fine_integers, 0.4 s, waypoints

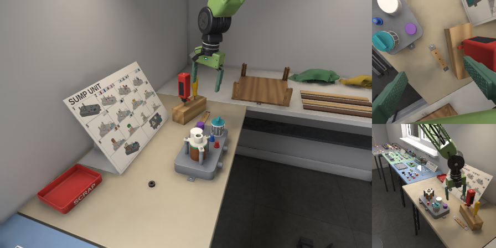R 889 -206 205, 12 1 -99, 99 7 12, 104. Camera 387 480 546, 56 -63 -53, -75 -66 -2
88933,-20562,20536,20799,22388,1320,10400

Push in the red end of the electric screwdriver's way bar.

89308,-20646,12834,20795,22377,1324,10400
